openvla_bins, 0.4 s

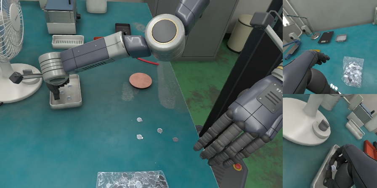R -306 0 799, -10 70 71, -36 -69 63, 5, tips 17 32 106, 19 60 108, 6 45 63, -10 42 56, -22 42 51. L 145 71 422, -31 57 76, 68 -42 60, 96, tips 15 12 123, 21 -106 124, 4 -106 125, -13 -107 122, -28 -104 102. Camera 614, 11 -70 -71

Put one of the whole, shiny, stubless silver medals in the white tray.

126 137 137 128 128 129 11 127 124 130 127 133 130 128 128 128 128 128 128 128 128 128 128 128 128 128 128 128 255 128 128 128 128 128 128 128 128 128 128 128 128 128 128 128
